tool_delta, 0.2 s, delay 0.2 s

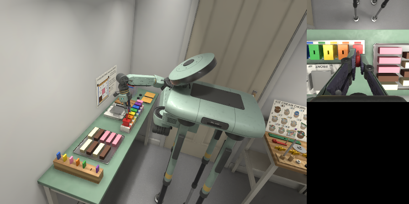R -83 760 1057, 20 98 -6, -27 0 -96, 8. Base. Camera 947, 8 53 85, 99 -14 0

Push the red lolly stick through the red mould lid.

R490500549500500500492 B500500500
